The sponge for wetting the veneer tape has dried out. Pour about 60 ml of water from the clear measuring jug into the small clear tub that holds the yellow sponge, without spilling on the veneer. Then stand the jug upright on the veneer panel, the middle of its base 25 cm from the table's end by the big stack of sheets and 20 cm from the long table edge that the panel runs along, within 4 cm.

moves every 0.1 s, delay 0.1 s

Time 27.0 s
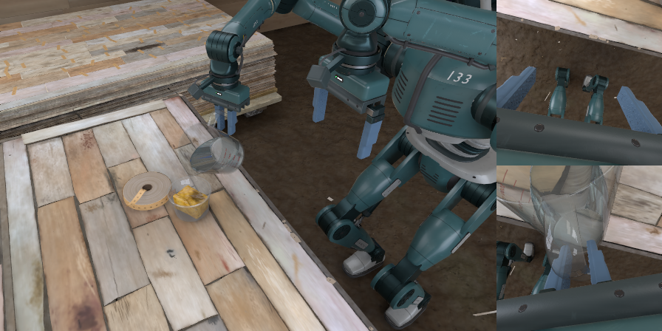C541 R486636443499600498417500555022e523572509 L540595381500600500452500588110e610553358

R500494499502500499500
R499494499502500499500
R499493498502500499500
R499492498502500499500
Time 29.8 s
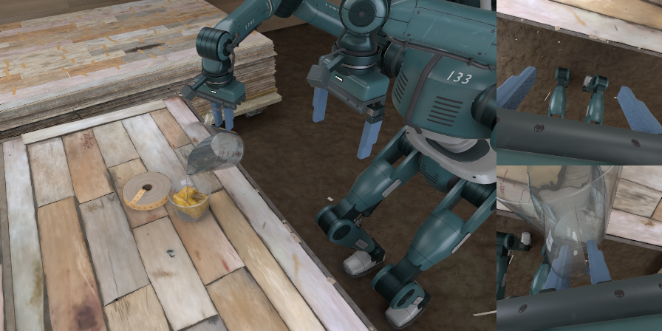C541 R485631442506599508416500555022e523571500 L540595381500600500452500588110e610553358

R500496499501500500500
hold
hold
R500498500499500500500
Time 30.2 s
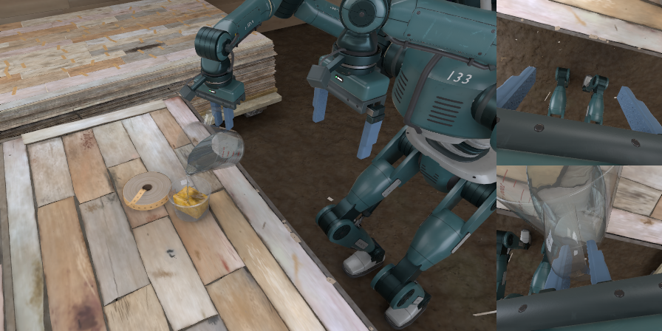C541 R485631441506599510416500555022e523571499 L540595381500600500452500588110e610553358

hold
hold
hold
hold
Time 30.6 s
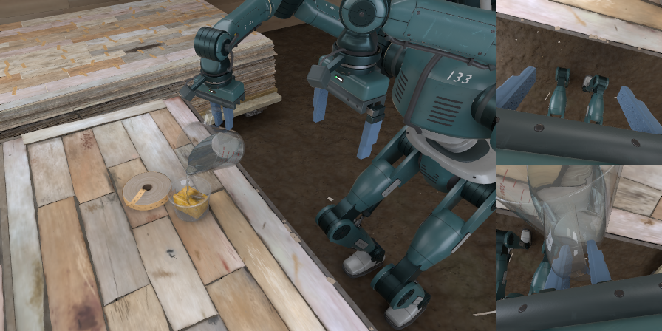C541 R485631441507599510416500555022e523571499 L540595381500600500452500588110e610553358

hold
hold
hold
hold
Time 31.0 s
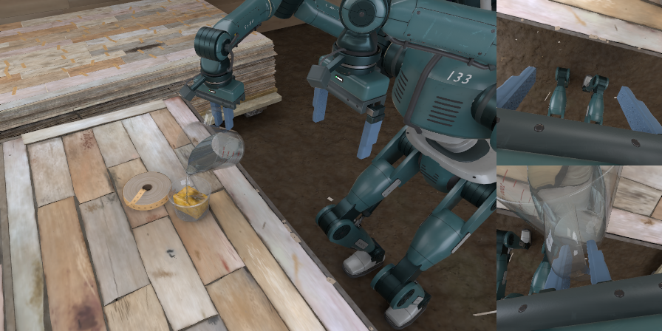C541 R485631441507599510416500555022e523571499 L540595381500600500452500588110e610553358

hold
hold
R500498500
R500500501498500502500
